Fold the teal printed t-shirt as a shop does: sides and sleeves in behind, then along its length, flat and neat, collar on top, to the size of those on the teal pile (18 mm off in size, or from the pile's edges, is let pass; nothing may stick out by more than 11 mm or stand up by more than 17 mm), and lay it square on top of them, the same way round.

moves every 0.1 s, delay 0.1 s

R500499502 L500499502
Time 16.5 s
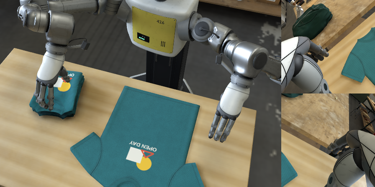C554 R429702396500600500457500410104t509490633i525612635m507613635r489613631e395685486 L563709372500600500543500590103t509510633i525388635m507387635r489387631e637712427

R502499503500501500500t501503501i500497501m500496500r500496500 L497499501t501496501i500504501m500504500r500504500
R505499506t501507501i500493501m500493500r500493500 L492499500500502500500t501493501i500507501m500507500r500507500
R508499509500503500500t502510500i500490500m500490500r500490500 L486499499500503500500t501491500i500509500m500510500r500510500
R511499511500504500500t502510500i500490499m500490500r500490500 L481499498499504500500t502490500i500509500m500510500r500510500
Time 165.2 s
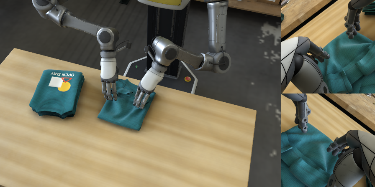C554 R471762447512599498488500401095t510495634i525606636m507607635r488607632e393707524 L501762437489599506552501586094t510504633i525394637m506394635r488393631e588760486

R500499501
hold
hold
hold
R501499500501500500500 L501499501502500499500
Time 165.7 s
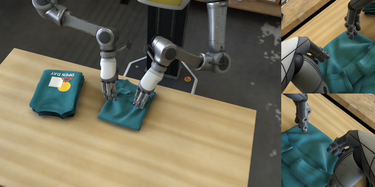C554 R470762448512599498488500401095t510495634i525606636m507607635r488607632e393707524 L501762437489599506552500586094t510504633i525394637m506394635r488393631e588760485

R501498500503500499500 L501499500503499499500
R500498500504500499500 L500498500504499498500
R500498500505500499500 L500498500505499497500
R500498499507501498500 L499498499506499497500
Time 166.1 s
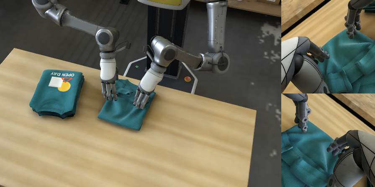C554 R470762447513599504488506401095t510495634i525606636m507607635r488607632e394705523 L501762437492599512551493586094t510504633i525394637m506394635r488393631e586758483

R501498499509501498500 L499498499508499496500
R501498499510500498500 L499498499510499496500
R501498499511500498500 L499498499510499495500e489488487
R501498499512501498500 L499499499510498494500e493484483
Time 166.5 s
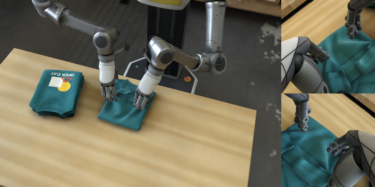C554 R471761447517597519487521403095t510495634i525606636m507607635r488607632e395700519 L501761437498597526548478585094t510504633i525394637m506394635r488393631e581754479

R501499500512501498500 L499499499511498495500e497481480
R501499500512501497500 L499499499511498495500e499479480
R501499500512501497500 L500499499511499495500e499478481
R501500500512500498500 L500500499511499495500e499478482
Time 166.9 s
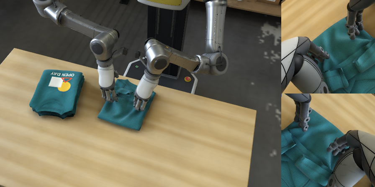C554 R471761448521591536487539409095t510496634i525606636m507607635r488607632e398697515 L501761437505591541544461581094t510504633i525394637m506394635r488393631e580746471

R501502500512500498500 L499502500511499495500e499479483
R502504501512500498500 L500504501511499494500e498480485
R503505504511500499500 L501505502510500495500e499482487
R503504508507500500500 L502504506506500497500e503488492
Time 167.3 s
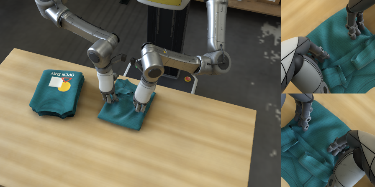C554 R472763449523582552489555417095t510496634i525606636m507607635r488607632e402696510 L501763438512582556539444573094t510504633i525394637m506394635r488393631e580738464

R504502511 L503502510e507494496
R504500511500500500500 L503500511500500500500e508496498
R503500510 L504499510e507496498
R502500508 L503499507e507495497
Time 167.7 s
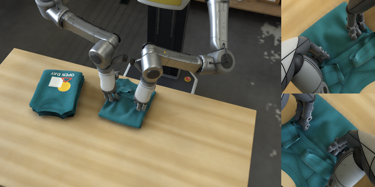C554 R473764453523581554489557419095t510496634i525606636m507607635r488608632e402696511 L502763442513581557538443572094t510504633i525394637m506393635r488393631e584736463

R502500505 L502500505e505495496
L501499503e502496497
hold
R500499502
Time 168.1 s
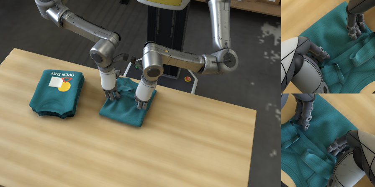C554 R474764454523581554489557419095t510496634i525606636m507607635r488607632e401696511 L502764443513581557538443572094t510504633i525394637m506393635r488393631e586734462

hold
hold
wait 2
L501500501e502497498
R501500502499500500500 L501501502499500501500e505495497
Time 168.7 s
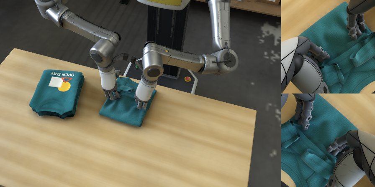C554 R473764454523581554489557419095t510496634i525606636m507607635r488608632e401696512 L502764443513581558538442572094t510504633i525394637m506393635r488393631e586734462

R501501502497500500500 L501501502497500502500e507494497
R501502503496500501500 L501501502496500502500e508495498
R500503503495500501500 L501502503496500502500
R500503504495500501500 L502503504496500503500
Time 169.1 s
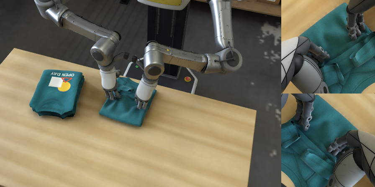C554 R474765454523584549488552416095t510496634i525606636m507607635r488607632e400697513 L502765443511584553540447575094t510504633i525394637m506394635r488393631e590732462

R500504504495500501500e496503505 L502503504495500503500
R501504504495500501500e497502504 L502503504495500503500
R501503503495500500500 L501503503496500503500m501500500
R501502503496500500500 L501503502497500502500
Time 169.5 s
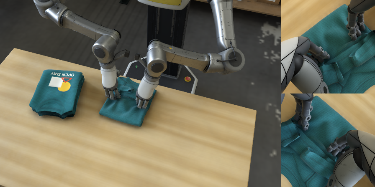C554 R474767455522588542488545412095t510496634i525606636m507607635r488607632e398698515 L503766444507588547542455579094t510504633i525394637m506394635r488393631e593735464

R500502503497500500500 L501503502498500501500
R500502502498501500500 L501502502498500501500m500499500
Lr500499500
Rm499500500r500500499
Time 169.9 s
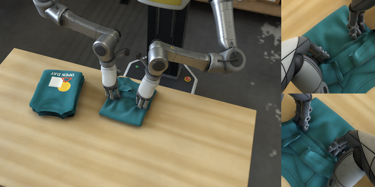C554 R474767456522590539487542410095t510496634i525606636m507606635r489607632e397700517 L503767444506590544543458580094t510504633i525394637m507394635r488393631e594736465

L500500501
Lm500499501
hold
Li501492498
Ri500501500m500501501 Li502497499
Li502501500
Ri500501499r501500501 Li501503501
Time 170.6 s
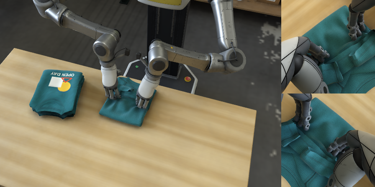C554 R474767456522590539487542410095t510495634i525606636m506606636r489607631e397700517 L503767444506590544543458580095t510504633i526393637m506394636r489393631e594736465

Rm500501500 Li501499500
Li500498499
Li500501500
Ri500501500r499500500 Li500504500
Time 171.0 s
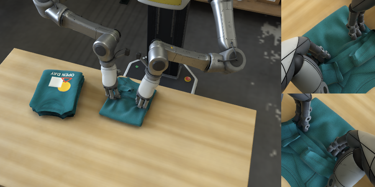C554 R474767456522590539487542410095t510495634i525607635m507606636r489607632e397700517 L503767444506590544543458580093t510505633i527395637m506394636r489393631e594736465

Li499507501
Li499507500
Rm499502499r500501500 Li499507500
Li500506500
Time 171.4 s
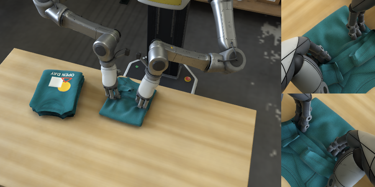C554 R474767456522590539487542410095t510495634i525607635m507606636r489607632e397700517 L503767444506590544543458580089t510505633i526404637m506394636r489393631e594736465

Ri500500501 Li500507499
Rr500500499 Li500506499
Li499505499
Li499506499
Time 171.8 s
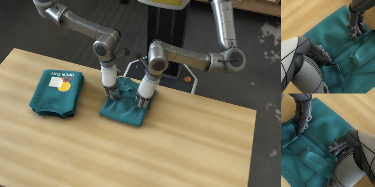C554 R474767456522589539487542410095t510495634i525606636m506607635r489607631e397700517 L503767444506590544543458580085t510505633i525412637m506394636r489393631e594736465

Ri500498500
Ri501488502
Ri501487502
Ri500489501
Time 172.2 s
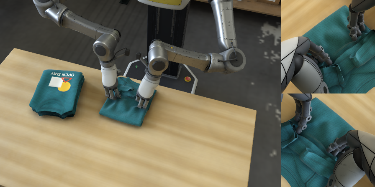C554 R474767456522589539487542410091t510495634i526599637m506607635r489607631e397700517 L503767444506590544543458580082t510505633i525417636m506394636r489393631e594736465

Ri500494500
Ri500495499
Ri500495499
Ri499495499
Ri499494499
hold
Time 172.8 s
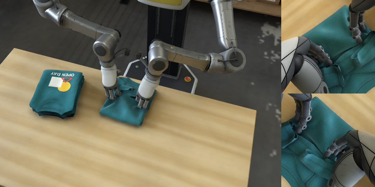C554 R474767456522589539487542410085t510495634i525587637m506607635r489607631e397700517 L503767444506590544543458580082t510505633i525417636m506394636r489393631e594736465

hold
hold
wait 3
Li500504500m500504500
Li501510500m500517499
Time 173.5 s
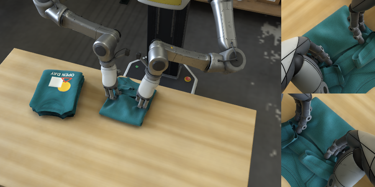C554 R474767456522589539487542410083t510495634i525584636m506607635r489607631e397700517 L503767444506590544543458580082t510505633i525418636m506395636r489393631e594736465

Li501510500m500516500
Li500510499m500514500
Lm500512500
Li499503500m500512500
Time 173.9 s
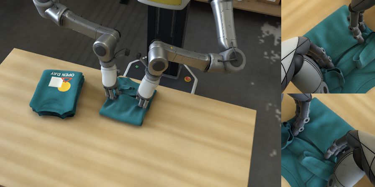C554 R474767456522589539487542410083t510495634i525584636m506607635r489607631e397700517 L503768444506589544543458580065t510504633i525431635m506414635r489393631e594736465

Lm500508500
hold
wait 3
Ri500493500m500492501
Ri500489500m501485501
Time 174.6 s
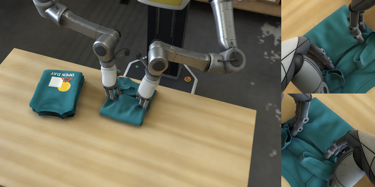C554 R474767456522589539487542410083t510495634i525583636m506607635r489607631e397700517 L503768444506589544543458580061t510504633i524431635m506422635r489393631e594736465

hold
Rm501487501
Rm500488501
Rm500488500
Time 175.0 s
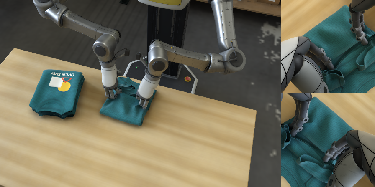C554 R474768456522589539487542410069t510496634i525573636m507590636r489607631e397700517 L503768444506589544543458580061t510504633i524431635m506422635r489393631e594736465

Rm499487499
Rm499488499
hold
Rm500495499
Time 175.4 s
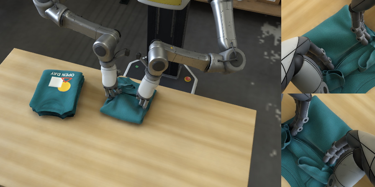C554 R474768456522589539487543410062t510496634i525572636m506576636r489606631e397700517 L503768444506589544543458580061t510504633i524431635m506422635r489393631e594736465

hold
hold
hold
hold
R500500502
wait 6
Rm500511500
Rm500514502
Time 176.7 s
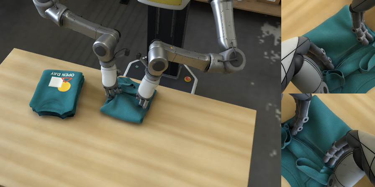C554 R474768456522589539487542410063t510496634i525572636m506577636r489606631e397700517 L503768444506589544543458580061t510504633i524431635m506422635r489393631e594736465

Rm500515502
Rm500515501
Rm500513499
Rm500512498
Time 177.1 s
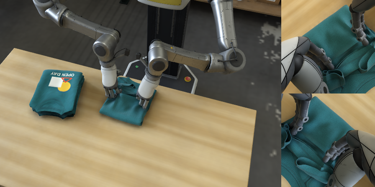C554 R474768456522589539487543410073t510496634i525572636m507597637r489607631e397700517 L503768444506589544543458580061t510504633i524431635m506422635r489393631e594736465

Rm500511498
hold
hold
hold
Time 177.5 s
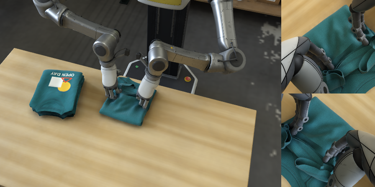C554 R474768456522589539487542410076t510496634i525572636m507604636r489607631e397700517 L503768444506589544543458580061t510504633i524431635m506422635r489393631e594736465

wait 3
Lm500488500
Lm500484502
Lm500484502
Lm500485500
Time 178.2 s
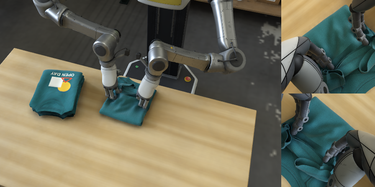C554 R474768456522589539487542410076t510496634i525572636m507604636r489607631e397700517 L503768444506589544543458580068t510504633i524431635m506407637r489393631e594736465

Lm500487498
Lm500489498
hold
hold
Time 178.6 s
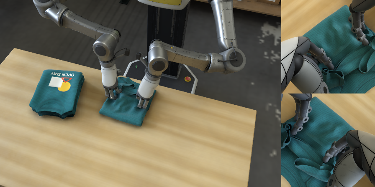C554 R474768456522589539487542410076t510496634i525572636m507604636r489607631e397700517 L503767444506589544543458580074t510504633i524431635m506395635r489392631e594736465

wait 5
Li500512497
Li499516494
Li498516494
Li498513493
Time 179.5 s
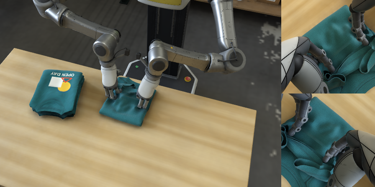C554 R474768456522589539487542410076t510496634i525572636m507604636r489607631e397700517 L503767444506589544543458580068t510504633i524445631m506395635r489392631e594736465

Li498510494
Li499506495
Li499504496
Li500503496
